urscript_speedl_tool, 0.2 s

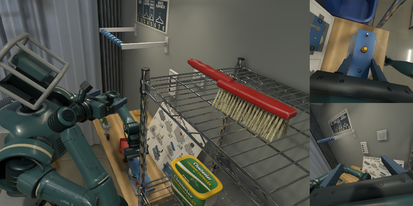R -141 350 689, 47 7 88, 88 0 -47, 110. L -36 786 770, 18 91 -38, -90 0 -44, 51. Base. Camera 850, 2 47 88, 100 -5 0

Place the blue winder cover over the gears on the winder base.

speedl(in_tool([0.000, 0.000, 0.000, 0.00, 0.00, 0.00]), a=5) # right
rq_move(0) # right
speedl(in_tool([0.000, 0.000, 0.000, 0.01, 0.02, 0.01]), a=5) # left
rq_move(102) # left
set_base([0.000, 0.000, 0.00])
